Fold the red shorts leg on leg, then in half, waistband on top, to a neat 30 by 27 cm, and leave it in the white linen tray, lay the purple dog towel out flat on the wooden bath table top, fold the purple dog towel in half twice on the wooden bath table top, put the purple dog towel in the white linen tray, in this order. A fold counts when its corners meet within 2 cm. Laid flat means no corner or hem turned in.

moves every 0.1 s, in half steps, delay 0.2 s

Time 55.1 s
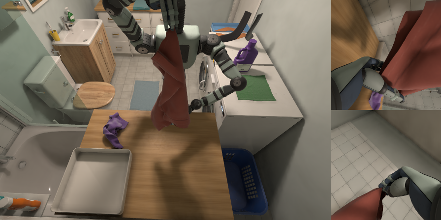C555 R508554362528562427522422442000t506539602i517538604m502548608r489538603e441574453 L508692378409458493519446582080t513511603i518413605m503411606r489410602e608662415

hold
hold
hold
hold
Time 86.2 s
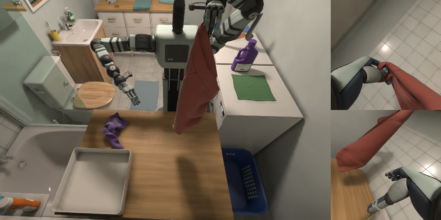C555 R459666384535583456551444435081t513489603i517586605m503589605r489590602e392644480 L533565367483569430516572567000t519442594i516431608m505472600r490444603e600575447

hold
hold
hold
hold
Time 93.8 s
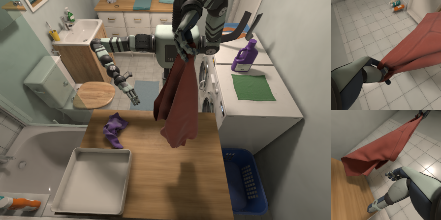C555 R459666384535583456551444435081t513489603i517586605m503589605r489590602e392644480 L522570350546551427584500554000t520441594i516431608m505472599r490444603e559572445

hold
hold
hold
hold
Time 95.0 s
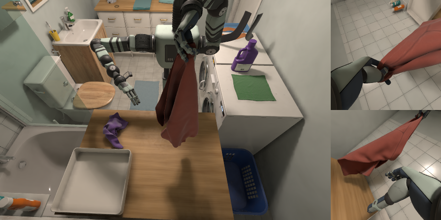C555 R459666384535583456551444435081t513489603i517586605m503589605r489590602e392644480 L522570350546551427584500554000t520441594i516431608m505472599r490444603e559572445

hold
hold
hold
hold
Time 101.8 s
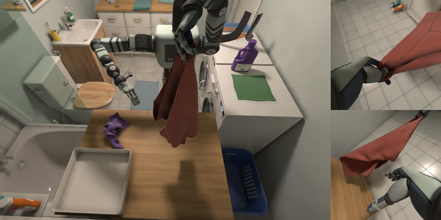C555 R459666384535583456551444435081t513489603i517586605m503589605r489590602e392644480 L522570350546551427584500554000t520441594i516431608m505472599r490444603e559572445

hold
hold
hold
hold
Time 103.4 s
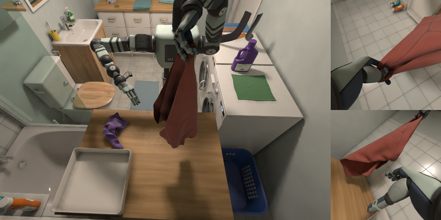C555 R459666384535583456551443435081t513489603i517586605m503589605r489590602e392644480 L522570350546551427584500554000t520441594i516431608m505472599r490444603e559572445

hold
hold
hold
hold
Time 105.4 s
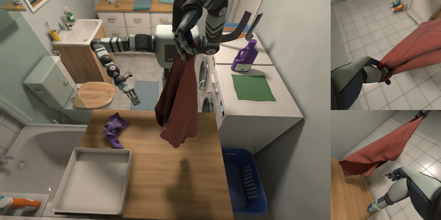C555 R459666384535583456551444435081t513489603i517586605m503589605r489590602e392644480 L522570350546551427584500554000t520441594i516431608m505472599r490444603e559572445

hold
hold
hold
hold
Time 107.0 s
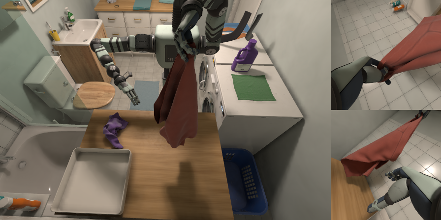C555 R459666384535583456551444435081t513489603i517586605m503589605r489590602e392644480 L522570350546551427584500554000t520441594i516431608m505472599r490444603e559572445

hold
hold
hold
hold
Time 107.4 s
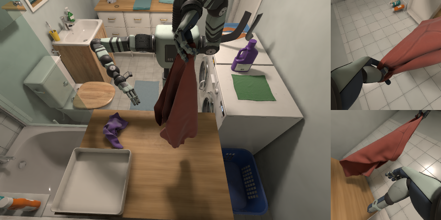C555 R459666384535583456551443435081t513489603i517586605m503589605r489590602e392644480 L522570350546551427584500554000t520441594i516431608m505472599r490444603e559572445

hold
hold
hold
hold
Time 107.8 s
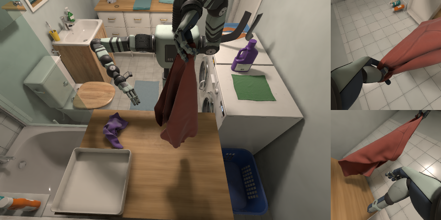C555 R459666384535583456551444435081t513489603i517586605m503589605r489590602e392644480 L522570350546551427584500554000t520441594i516431608m505472599r490444603e559572445

hold
hold
hold
hold
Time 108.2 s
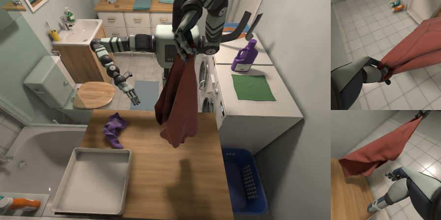C555 R459666384535583456551444435081t513489603i517586605m503589605r489590602e392644480 L522570350546551427584500554000t520441594i516431608m505472599r490444603e559572445

hold
hold
hold
hold
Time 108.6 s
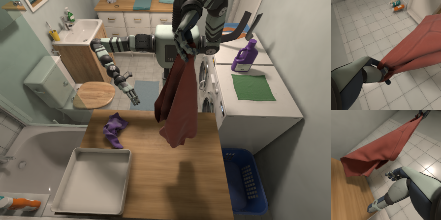C555 R459666384535583456551444435081t513489603i517586605m503589605r489590602e392644480 L522570350546551427584500554000t520441594i516431608m505472599r490444603e559572445

hold
hold
hold
hold
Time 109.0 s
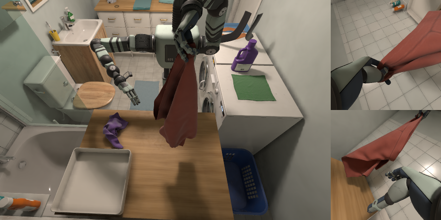C555 R459666384535583456551444435081t513489603i517586605m503589605r489590602e392644480 L522570350546551427584500554000t520441594i516431608m505472599r490444603e559572445

hold
hold
hold
hold
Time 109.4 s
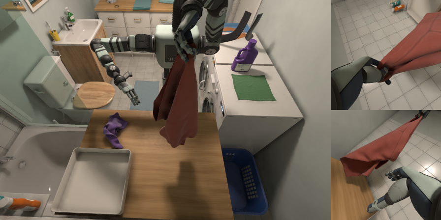C555 R459666384535583456551443435081t513489603i517586605m503589605r489590602e392644480 L522570350546551427584500554000t520441594i516431608m505472599r490444603e559572445

hold
hold
hold
hold
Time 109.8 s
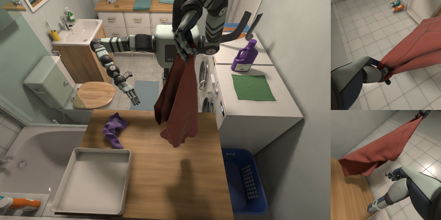C555 R459666384535583456551444435081t513489603i517586605m503589605r489590602e392644480 L522570350546551427584500554000t520441594i516431608m505472599r490444603e559572445

hold
hold
hold
hold
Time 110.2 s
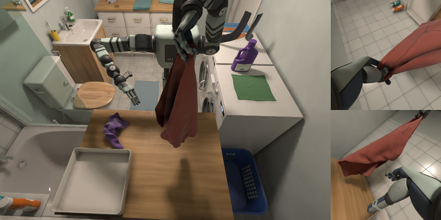C555 R459666384535583456551444435081t513489603i517586605m503589605r489590602e392644480 L522570350546551427584500554000t520441594i516431608m505472599r490444603e559572445

hold
R502494502500498498500 L504498506498502500500
R504488500502498494500 L506498508498504500500
R506482496506498492500 L508498510500506500500e518500493
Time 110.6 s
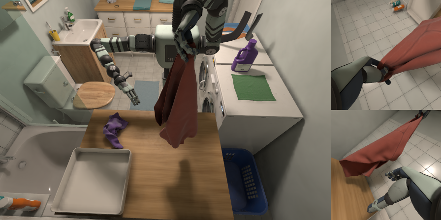C555 R459665384536582456551443435081t513489603i517586605m503589605r489590602e392644480 L522570350546550427585500553000t520441594i516431608m505472599r490444603e560572445

R506480494507498488500 L509496512500508500500
R506476492509496486500 L509498512500510500500
R506474492509496484500 L507498516500512500500
R508472492509496482500 L509498516500512502500
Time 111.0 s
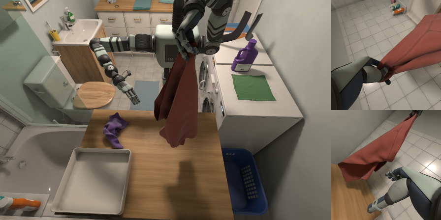C555 R460661382544581462547443433081t513489603i517586605m503589605r489590602e392641478 L523570351542550424588500548000t520441594i516431608m505472599r490444603e566571445

R506472492509496482500 L509496516500512502500
R506472492509496484500 L509496516500512500500
R508472490509496484500 L509498516500512500500
R508472490509496482500 L509500514500512500500
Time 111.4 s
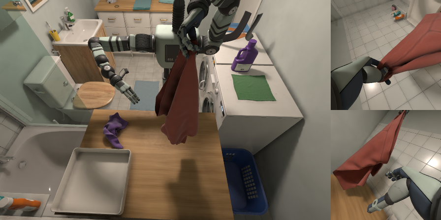C555 R461655380556577469542442430081t513489603i517586605m503589605r489590602e392638475 L524570354535550421592500540000t520441594i516431608m505472599r490444603e573570446

R506474492509496482500 L509498514500512500500
R506474492509496482500 L509498514500512502500
R508472492509496482500 L509498516500512502500
R508472492509496484500 L511498514500512500500
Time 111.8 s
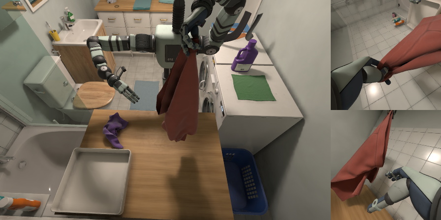C555 R462649377567570477536442427081t513489603i517586605m503589605r489590602e393634471 L525570356527551418595500532000t520441594i516431608m505472599r490444603e580571446

R508474492509496484500 L511496514498512500500
R508474492511496482500 L509498514498512500500
R508474490511496482500 L509498514500512500500
R508472490509496482500 L509498514500512500500
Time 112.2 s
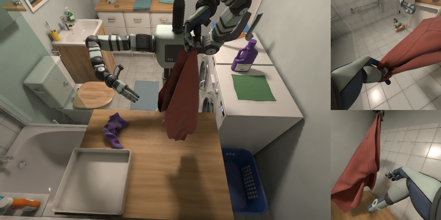C555 R464644375577562484530443424081t513489603i517586605m503589605r489590602e393631468 L526570358520550416597500523000t520441594i516431608m505472599r490444603e586571447

R506472492509496482500 L509498514500512502500
R508474492509496484500 L509498514500510502500
R508474492509496484500 L511498514500510500500
R508476494507496484500 L509498514500510500500
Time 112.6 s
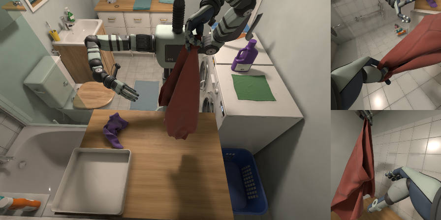C555 R465638373584553491526445421081t513489603i517586605m503589605r489590602e394629465 L527570360513550414599500515000t520441593i516430608m505472599r490444603e590572447

R506478496507498486500 L507496512500510500500
R506484498506498490500 L504498510500508500500
R504488498504498494500 L504498508
R502494500502500496500 L504498506500502502500
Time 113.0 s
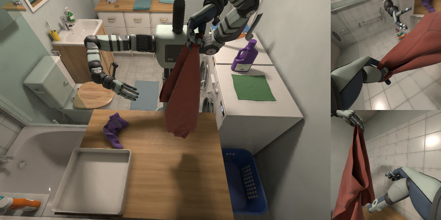C555 R466633371590544497522448418081t513489603i517586605m503589605r489590602e395628461 L528570362507550414600500507000t520441593i516430608m505472599r490444603e594573447

hold
hold
L504498504500500500500
hold
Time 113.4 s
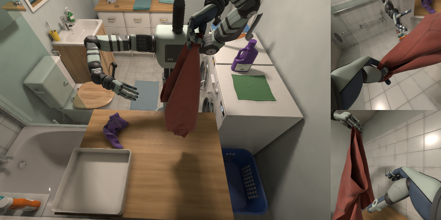C555 R466633371591542497521448417081t513489603i517586605m503589605r489590602e395628461 L528570362505550414600500507000t520441593i516430608m505472599r490444603e595574447

hold
hold
hold
hold
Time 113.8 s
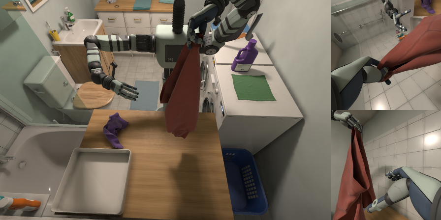C555 R466633371591542497521448417081t513489603i517586605m503589605r489590602e395628461 L528570362506550414600500507000t520441593i516430608m505472599r490444603e595574447

hold
hold
hold
hold
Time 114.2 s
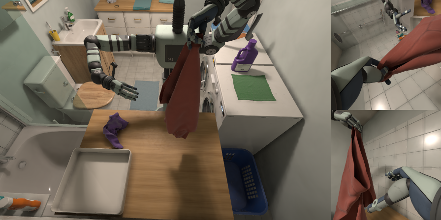C555 R466633371591542497521448417081t513489603i517586605m503589605r489590602e395628461 L528570362506550414600500507000t520441593i516430608m505472599r490444603e595574447

hold
hold
hold
hold
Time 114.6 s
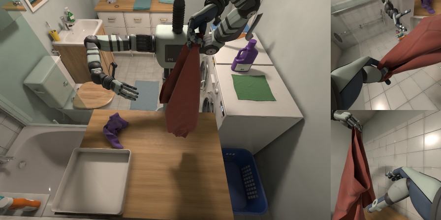C555 R466632371591542497521448417081t513489603i517586605m503589605r489590602e395628461 L528570362506550414600500507000t520441593i516430608m505472599r490444603e595574447

hold
hold
hold
hold
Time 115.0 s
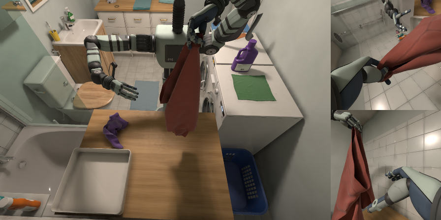C555 R466632371591542497521448417081t513489603i517586605m503589605r489590602e395628461 L528570362506550414600500507000t520441593i516430608m505472599r490444603e595574447

hold
hold
hold
hold
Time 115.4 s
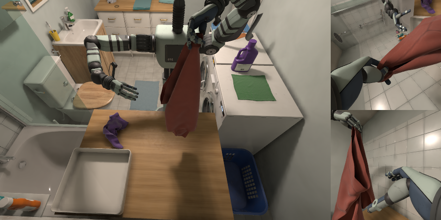C555 R466633371591542497521448417081t513489603i517586605m503589605r489590602e395628461 L528570362506550414600500507000t520441593i516430608m505472599r490444603e595574447

hold
hold
hold
hold
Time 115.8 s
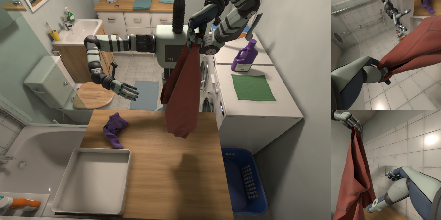C555 R466633371591542497521448417081t513489603i517586605m503589605r489590602e395628461 L528570362506550414600500507000t520441593i516430608m505472599r490444603e595574447

hold
hold
hold
hold
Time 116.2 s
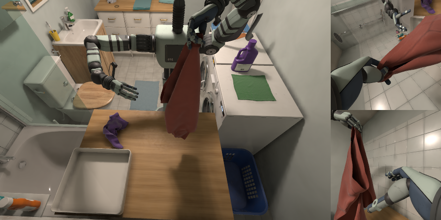C555 R466633371591542497521448417081t513489603i517586605m503589605r489590602e395628461 L528570362506550414600500507000t520441593i516430608m505472599r490444603e595574447

hold
hold
hold
hold
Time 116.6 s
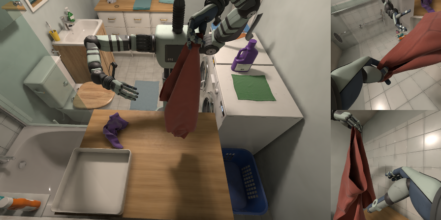C555 R466632371591542497521448417081t513489603i517586605m503589605r489590602e395628461 L528570362506550414600500507000t520441593i516430608m505472599r490444603e595574447

hold
hold
hold
hold
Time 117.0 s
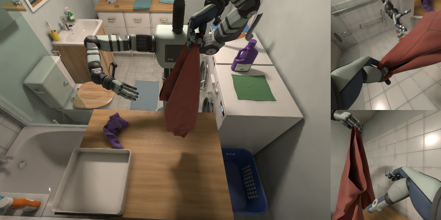C555 R466632371591542497521448417081t513489603i517586605m503589605r489590602e395628461 L528570362506550414600500507000t520441593i516430608m505472599r490444603e595574447

hold
hold
hold
hold
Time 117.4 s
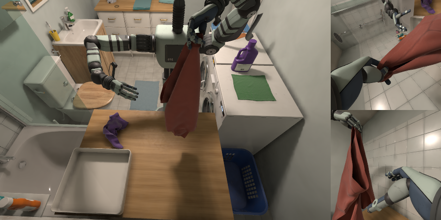C555 R466633371591542497521448417081t513489603i517586605m503589605r489590602e395628461 L528570362506550414600500507000t520441593i516430608m505472599r490444603e595574447

hold
hold
hold
hold
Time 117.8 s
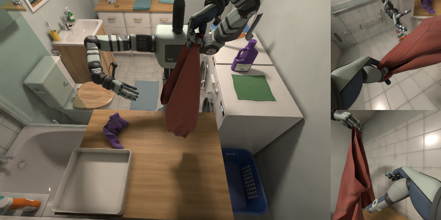C555 R466633371591542497521448417081t513489603i517586605m503589605r489590602e395628461 L528570362506550414600500507000t520441593i516430608m505472599r490444603e595574447

hold
hold
hold
hold
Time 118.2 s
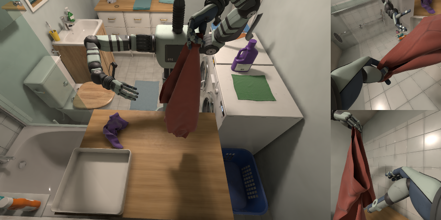C555 R466633371591542497521448417081t513489603i517586605m503589605r489590602e395628461 L528570362506550414600500507000t520441593i516430608m505472599r490444603e595574447

hold
hold
hold
hold
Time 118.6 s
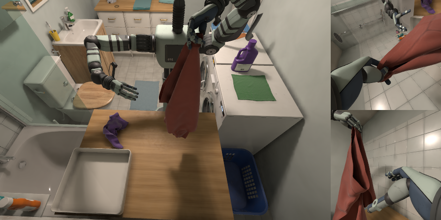C555 R466633371591542497521448417081t513489603i517586605m503589605r489590602e395628461 L528570362506550414600500507000t520441593i516430608m505472599r490444603e595574447

hold
hold
hold
hold
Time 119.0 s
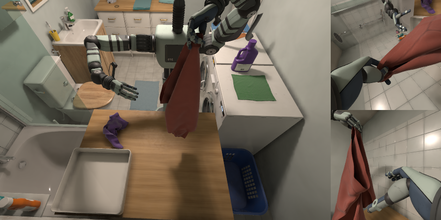C555 R466632371591542497521448417081t513489603i517586605m503589605r489590602e395628461 L528570362506550414600500507000t520441593i516430608m505472599r490444603e595574447

hold
hold
hold
hold
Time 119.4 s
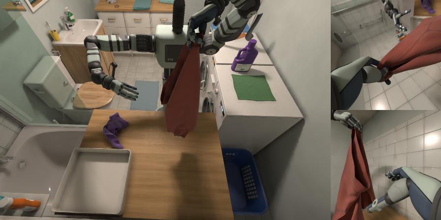C555 R466633371591542497521448417081t513489603i517586605m503589605r489590602e395628461 L528570362506550414600500507000t520441593i516430608m505472599r490444603e595574447

hold
hold
hold
hold
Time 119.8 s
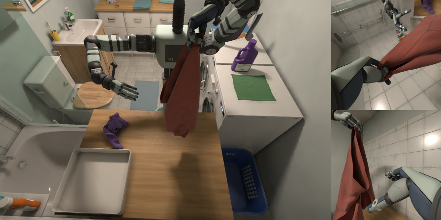C555 R466633371591542497521448417081t513489603i517586605m503589605r489590602e395628461 L528570362506550414600500507000t520441593i516430608m505472599r490444603e595574447

hold
hold
hold
hold
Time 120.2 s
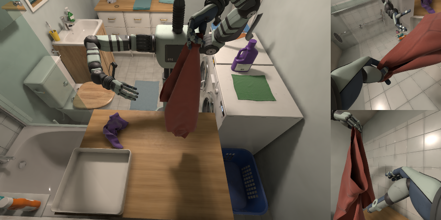C555 R466633371591542497521448417081t513489603i517586605m503589605r489590602e395628461 L528570362506550414600500507000t520441593i516430608m505472599r490444603e595574447

hold
hold
hold
hold
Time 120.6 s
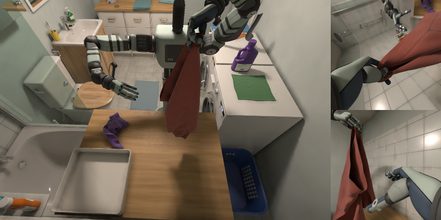C555 R466632371591542497521448417081t513489603i517586605m503589605r489590602e395628461 L528570362506550414600500507000t520441593i516430608m505472599r490444603e595574447

hold
hold
hold
hold
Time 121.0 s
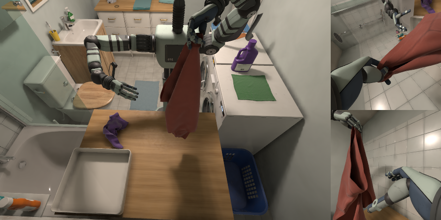C555 R466633371591542497521448417081t513489603i517586605m503589605r489590602e395628461 L528570362506550414600500507000t520441593i516430608m505472599r490444603e595574447

hold
hold
hold
hold
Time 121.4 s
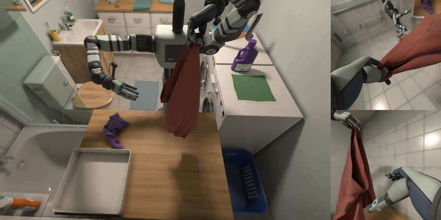C555 R466633371591542497521448417081t513489603i517586605m503589605r489590602e395628461 L528570362506550414600500507000t520441593i516430608m505472599r490444603e595574447

hold
hold
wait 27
R510496498500498502500
R518496493502496504500
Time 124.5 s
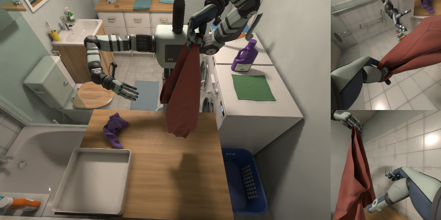C555 R466633371591542497521448417081t513489603i517586605m503589605r489590602e395628461 L528570362506550414600500507000t520441593i516430608m505472599r490444603e595574447

R528498489502494504500
R533498485504492506500 L504498504
R539498482506490508500e520482455
R545498484506488510500
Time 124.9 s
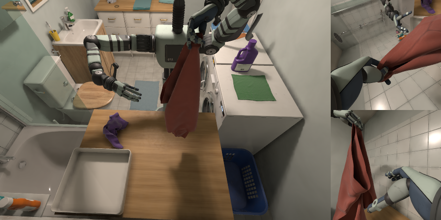C555 R471632368589545502527451417081t513489603i517586605m503589605r489590602e398624455 L528570362506550414600500507000t520441593i516430608m505472599r490444603e595574447

R545498486504488510500
R544498488504488508500
R542498492506488508500
R542498494506488510500
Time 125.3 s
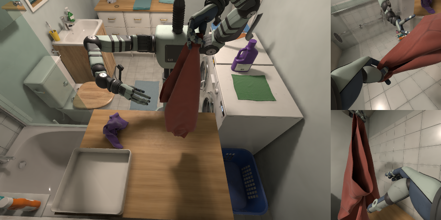C555 R480633364585550512538456418081t513489603i517586605m503589605r489590602e403620445 L528570362506550414600500507000t520441593i516430608m505472599r490444603e595574447

R542498496504490508500
R542500498504492506500
R540506502502496504500
R538512506
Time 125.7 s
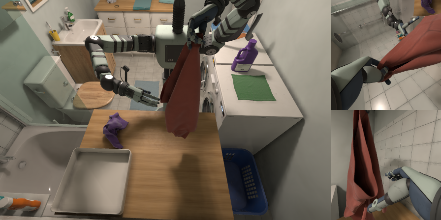C555 R489633363581555521547462420081t513489603i517586605m503589605r489590602e409616438 L528570363506550414600500507000t520441593i516430608m505472599r490444603e595574447

R536520510
R535524513
R533524515
R529522515
